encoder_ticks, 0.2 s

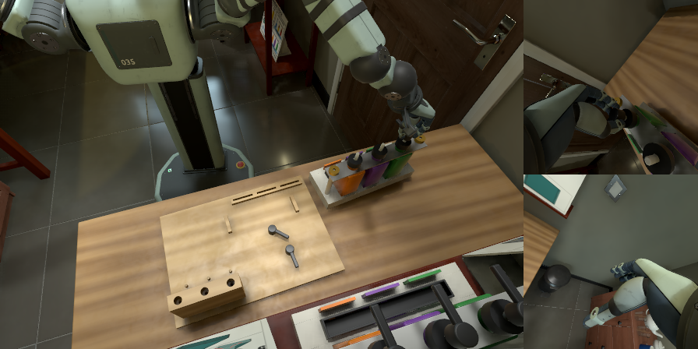R joints 169 36 41 88 78 -27 -37, 476 -329 1239, 1 1 -100, 96 -29 0, 81, tips 13 -10 103, 18 89 104, 3 90 105, -11 90 102. L joints 144 29 -32 88 36 -23 39, 370 645 973, -1 -1 -100, 22 -97 1, 16, tips 12 -25 104, 21 -54 106, 5 -53 105, -8 -36 47. Torso joints 697. Base. Camera 813 277 1536, -54 1 -84, 7 100 -3
3975,2463,2510,3051,2938,1746,1622,81,13,-10,103,18,89,104,3,90,105,-11,90,102,3691,2374,1680,3049,2455,1786,2491,16,12,-25,104,21,-54,106,5,-53,105,-8,-36,47,697,0,0,2048

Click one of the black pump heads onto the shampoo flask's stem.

3975,2463,2510,3051,2938,1746,1622,81,13,-10,103,18,89,104,3,90,105,-11,90,102,3691,2375,1680,3050,2454,1788,2492,18,13,-23,104,21,-55,106,5,-55,105,-8,-36,47,697,0,0,2048
